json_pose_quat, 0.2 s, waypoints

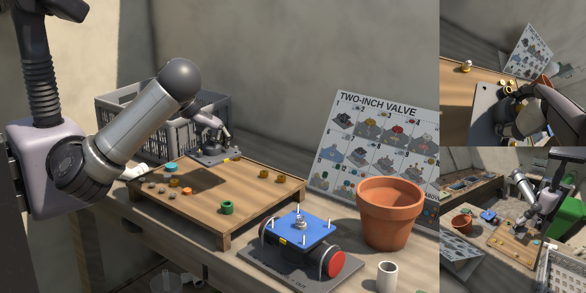R 464 -17 171, 0 1 -100, 83 -56 0, 46, tips 13 9 105, 21 67 105, 5 68 105, -8 36 47. Base. Camera -179 -1133 768, 47 78 -42, 85 -53 -4
{"arm": {"position": [0.464, -0.017, 0.171], "rotation": [0.002, -0.884, -0.467, -0.001], "gripper": 0.046, "thumb": [0.013, 0.009, 0.105], "index": [0.021, 0.067, 0.105], "middle": [0.005, 0.068, 0.105], "ring": [-0.008, 0.036, 0.047]}, "base": [0.000, 0.000, 0.000]}

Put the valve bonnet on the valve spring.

{"arm": {"position": [0.466, -0.071, 0.174], "rotation": [0.003, -0.932, -0.364, -0.001], "gripper": 0.032, "thumb": [0.015, 0.044, 0.095], "index": [0.018, 0.047, 0.100], "middle": [0.005, 0.051, 0.100], "ring": [-0.008, 0.035, 0.047]}, "base": [0.001, 0.000, 0.000]}
